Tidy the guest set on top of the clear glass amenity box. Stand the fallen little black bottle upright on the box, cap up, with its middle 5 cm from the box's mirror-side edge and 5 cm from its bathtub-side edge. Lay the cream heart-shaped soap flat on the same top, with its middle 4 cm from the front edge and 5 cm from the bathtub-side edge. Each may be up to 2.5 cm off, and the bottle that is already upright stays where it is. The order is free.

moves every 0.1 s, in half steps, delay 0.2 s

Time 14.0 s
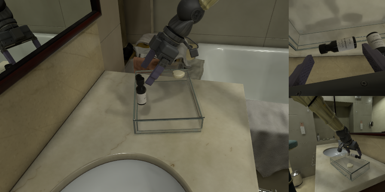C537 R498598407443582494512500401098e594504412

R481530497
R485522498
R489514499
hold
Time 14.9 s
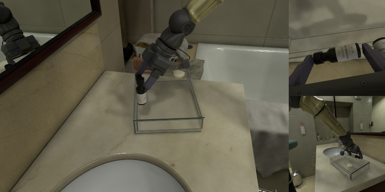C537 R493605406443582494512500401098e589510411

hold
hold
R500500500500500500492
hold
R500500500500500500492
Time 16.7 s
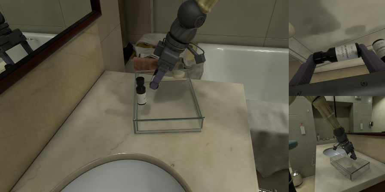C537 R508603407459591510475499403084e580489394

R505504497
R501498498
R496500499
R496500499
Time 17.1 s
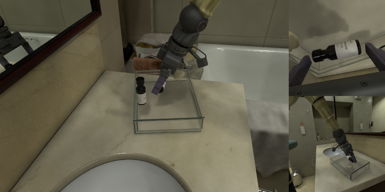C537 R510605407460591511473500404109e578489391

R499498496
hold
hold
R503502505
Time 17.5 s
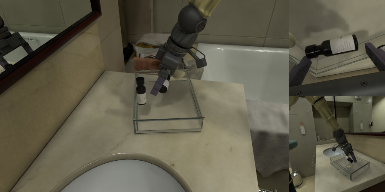C537 R509605406460591511474500404109e578489391

R503500505
R503490503
R503474503498502499500
R505464503490512494497
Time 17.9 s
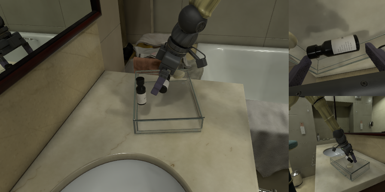C537 R509605407460591511473500404109e579489392

R509466504477530485500
R511474501466542480492
R513476501459548478500
R513478501456552476492
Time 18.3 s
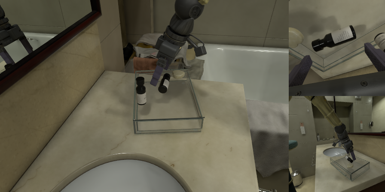C537 R510598408469595506458492410099e585489398

R511480503456552476500
R510484508458552476492
R511486511458552474500
R511490511458552476492e500554525
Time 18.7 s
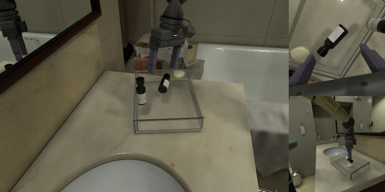C537 R513593409485597480421476444083e589499407

R510496514458552476500e502558522
R510504516458552476492
R505508509458552476500
R503512505461548477492
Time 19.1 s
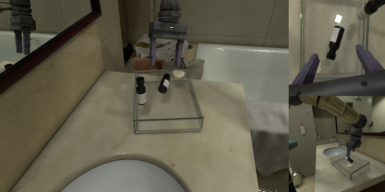C537 R515592412489589455403481488067e589511411

R501518502466542480500
R499520498476532486492
R498522494485520491500
R498518494493510496497
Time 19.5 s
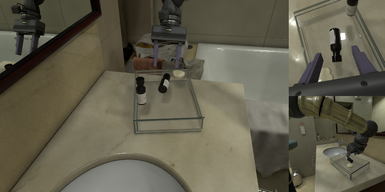C537 R516595412484577439402496520051e589520413

hold
hold
R502498499500500500500
hold
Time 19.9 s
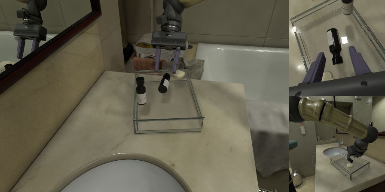C537 R515598411482575436404500527048e589524414

R498504494
R498514486
R500522475
R498528468
R496528470
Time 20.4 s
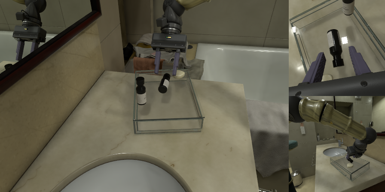C537 R515601409482574436404500527048e589525414

R496524476
R496514486
R500506494
hold
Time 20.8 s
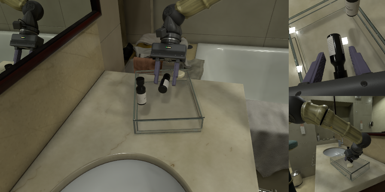C537 R514606403482574436404500527048e588526414

hold
hold
R500500500500500500492
hold
R500500500500500500492
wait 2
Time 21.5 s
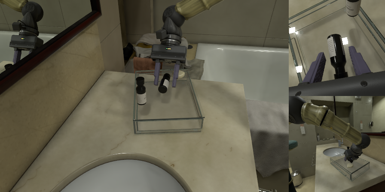C537 R514606403482574436404500527048e588526414

hold
R500500500500500500492
hold
R500500500500500500492
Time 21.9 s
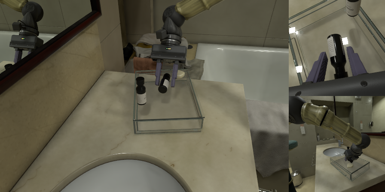C537 R514606403482574436404500527032e588526414

hold
R500500500500500500492
hold
R498492501502498501500
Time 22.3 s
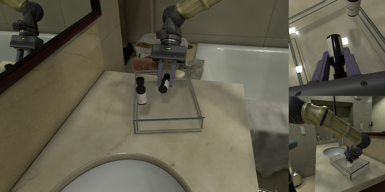C537 R514606403482574436404500527027e588526414

R499476502507496502500
R498470507519488507500
R497476511537476515500e504440493
R495482514551468520500
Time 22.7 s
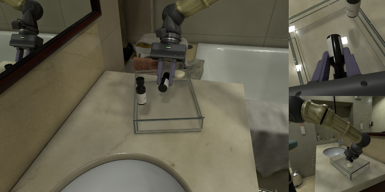C537 R514603404482577438403497524027e588521413

R492484517558464522500
R491484519560462523500
R489486522560462523500
R488486524560462523500
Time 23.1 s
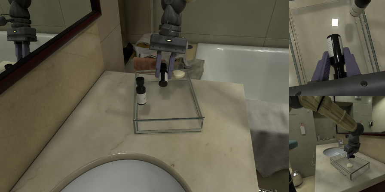C537 R512600407482593467402479495027e588503408

R484486525560462523500
R483486521551468522500
R486490516540474516500
R489494513532480512500e469468444
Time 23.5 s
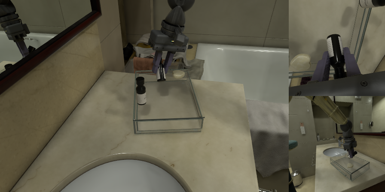C537 R509597412469595504414474456027e584488397

R491494513530482513500e458472428
R492496508528482511500
R490494509527484509500
R490494509525486510500
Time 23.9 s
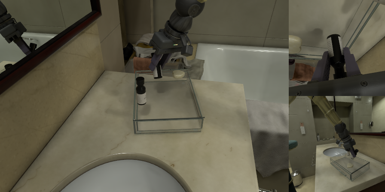C537 R507596415458588520425479437027e575482382

R490494511525484510500e445512409
R491494513525484510500e457520431
R490500515530482513500e453536432
R484504517537480515500e446556428
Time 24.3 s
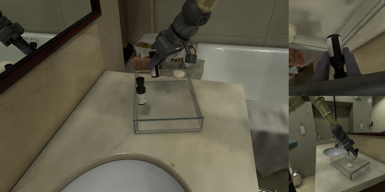C537 R505594417448580531435487425027e563484363

R483510515530484513500e455558448
R489518511516492506500e473546478
R496516509e486528495
R499508502
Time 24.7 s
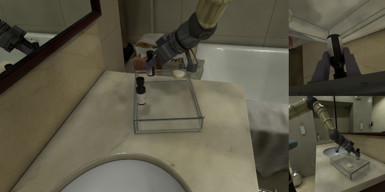C537 R502596420438567540446499416027e554495352

hold
hold
R502504499
R502508499500498500529
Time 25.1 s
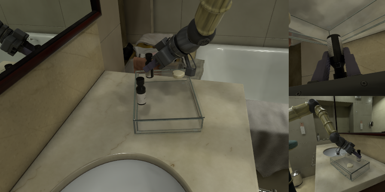C537 R501598421437567540446500416027e554496352

R500506500
hold
hold
R502498499
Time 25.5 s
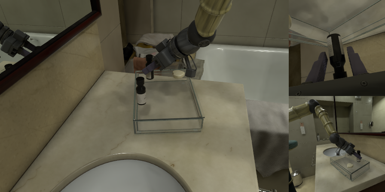C537 R501599421437567540447500415056e553497352

R509490495
R518480489
R524466483
R532456481500502500511
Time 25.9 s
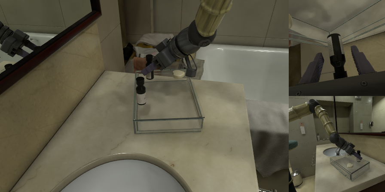C537 R503598420437567539447500415056e554495351

R536444480
R536438478500500500509
R532438479e534440481
R526444483e534448481
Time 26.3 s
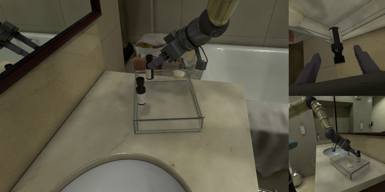C537 R510587416437567540446500416074e560483348

R520458489e528460488
R514472492e521472494
R507484496e512486497
hold
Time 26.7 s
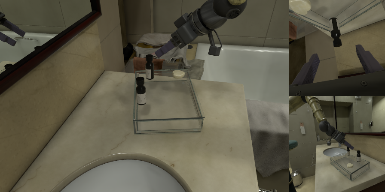C537 R515576412437567540447500416074e566473344

hold
hold
R500500500
hold
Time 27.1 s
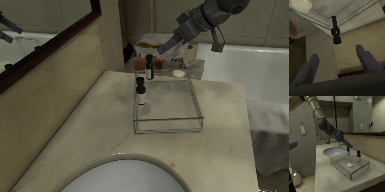C537 R516575412437567540447500415074e567473344

hold
hold
hold
hold
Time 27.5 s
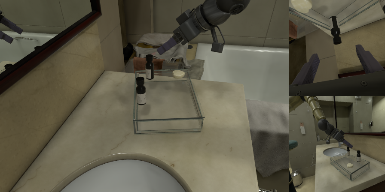C537 R516575412437567540447500415074e567473344

hold
hold
hold
hold
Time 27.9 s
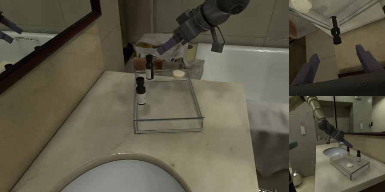C537 R516575412437567540447500415074e567473344

done
